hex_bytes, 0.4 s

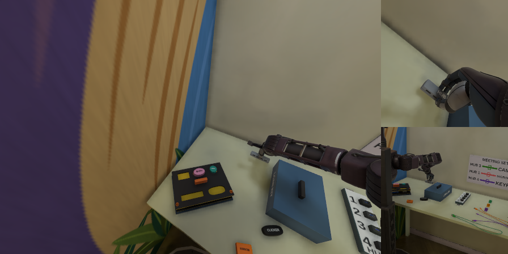R 360 537 400, 0 100 0, 60 0 80, 16, tips 13 25 104, 20 53 105, 5 54 105, -8 36 47, -18 35 43. Base. Camera 1393, 0 65 76, 100 0 0

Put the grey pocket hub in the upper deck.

7FB7D37DE7F6801800FBD80080080080080080080080080080080080080080080054689C808
